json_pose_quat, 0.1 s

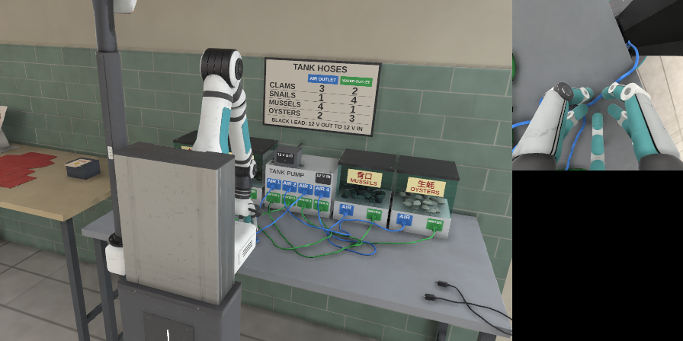R 320 15 44, -20 -1 -98, -10 99 2, 33, tips 0 -25 147, 24 -8 147, 14 20 147, -15 20 147, -23 -8 147. Base. Camera -838 -469 751, 88 32 -34, 35 -94 2
{"arm": {"position": [0.320, 0.015, 0.044], "rotation": [0.101, 0.052, -0.994, -0.002], "gripper": 0.033, "thumb": [0.000, -0.025, 0.147], "index": [0.024, -0.008, 0.147], "middle": [0.014, 0.020, 0.147], "ring": [-0.015, 0.020, 0.147], "little": [-0.023, -0.008, 0.147]}, "base": [0.000, 0.000, 0.000]}

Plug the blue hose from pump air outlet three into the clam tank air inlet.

{"arm": {"position": [0.317, 0.013, 0.025], "rotation": [0.096, 0.060, -0.994, -0.001], "middle": [0.015, 0.020, 0.147]}}
